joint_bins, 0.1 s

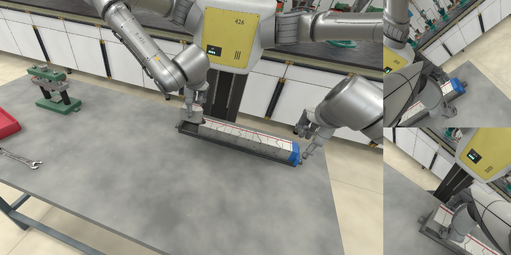R joints 103 37 -107 97 -41 75 58, 438 -22 97, 7 0 -100, -100 -1 -7, 43, tips 14 20 134, 26 80 136, 6 80 135, -11 47 60. L joints 96 71 -107 87 -53 101 28, 503 346 135, 0 0 -100, 100 3 0, 69, tips 12 -8 134, 25 -94 135, 7 -94 135, -11 -44 71. Torso joints 623. Base. Camera 1003 157 520, -72 -22 -65, -35 93 7

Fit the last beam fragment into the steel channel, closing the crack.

127 126 128 127 128 126 130 71 128 128 128 128 128 128 128 128 128 128 128 128 128 128 128 128 128 128 128 171 128 128 128 128 128 128 128 128 128 128 128 128 128 128 128 128
